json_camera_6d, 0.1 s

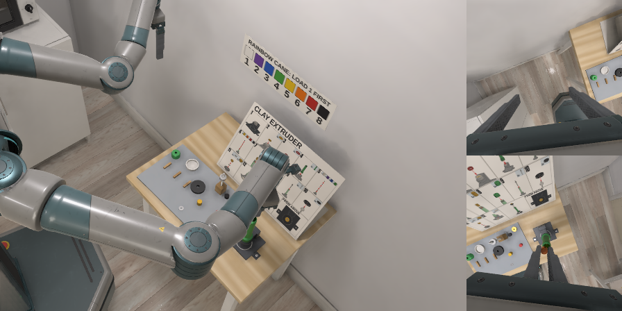R 69 168 1374, -14 57 81, 22 81 -54, 17. L -299 -409 1625, -13 57 81, 51 74 -43, 128. Base. Camera 1434, 13 -57 -81
{"right": {"position": [0.069, 0.168, 1.374], "rotation": [0.965, -0.106, 0.242, 0.224, 0.814, -0.537], "gripper": 0.017}, "left": {"position": [-0.299, -0.409, 1.625], "rotation": [0.847, -0.358, 0.393, 0.514, 0.740, -0.434], "gripper": 0.128}, "base": [0.000, 0.000, 0.000]}

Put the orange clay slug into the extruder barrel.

{"right": {"position": [0.077, 0.179, 1.382], "rotation": [0.966, -0.111, 0.235, 0.224, 0.811, -0.540], "gripper": 0.014}, "left": {"position": [-0.300, -0.409, 1.625], "rotation": [0.847, -0.359, 0.392, 0.514, 0.739, -0.435], "gripper": 0.128}, "base": [0.000, 0.000, 0.000]}
